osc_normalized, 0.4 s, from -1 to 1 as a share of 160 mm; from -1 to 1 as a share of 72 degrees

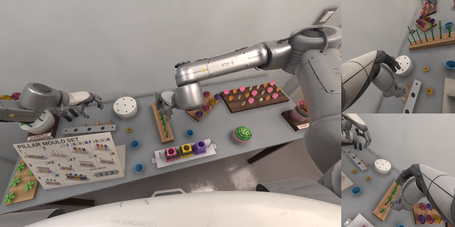R 491 -13 265, -4 17 -98, 94 33 2, 57, tips 13 14 134, 26 88 136, 7 87 135, -11 43 71. L 566 329 221, 0 1 -100, -77 64 0, 57, tips 13 -14 134, 26 -88 135, 7 -87 135, -11 -43 71. Base. Head -6 55. Camera 129 -8 785, 56 -6 -82, -11 -99 0

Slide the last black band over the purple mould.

[0.001, -0.001, 0.000, 0.000, 0.000, 0.000, -0.11, 0.000, 0.000, 0.000, 0.000, 0.000, 0.000, 0.000, 0.000, 0.000, 0.000, 0.000, 0.000, 0.001, -0.001, 0.000, 0.000, 0.000, 0.000, -0.11, 0.000, 0.000, 0.000, 0.000, 0.000, 0.000, 0.000, 0.000, 0.000, 0.000, 0.000, 0.000, 0.367, -0.186, 0.082, 0.000, 0.000]
